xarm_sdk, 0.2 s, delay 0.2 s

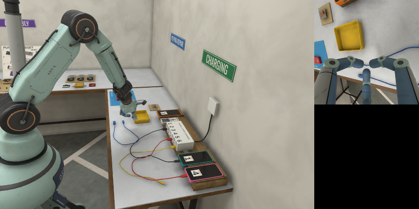R 415 315 92, 23 40 -89, -56 -69 -45, 14, tips 0 -15 133, 13 7 133, -13 7 133. Base. Camera 298 -700 708, 22 86 -46, 97 -23 5
arm.set_servo_cartesian([415.3, 314.5, 91.7, -153.0, 3.9, -37.1])
arm.set_gripper_position(86)
arm.move_thumb(0.0, -15.4, 132.6)
arm.move_index(13.3, 7.2, 132.9)
arm.move_middle(-13.1, 7.3, 132.6)
base.move(0.0, 0.0, 0.0)

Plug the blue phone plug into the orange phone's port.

arm.set_servo_cartesian([379.2, 345.2, 58.9, -149.8, 1.1, -9.8])
arm.set_gripper_position(90)
arm.move_thumb(0.0, -15.2, 133.0)
arm.move_index(13.6, 7.3, 133.1)
arm.move_middle(-13.3, 7.7, 132.9)
base.move(0.0, 0.1, 0.0)
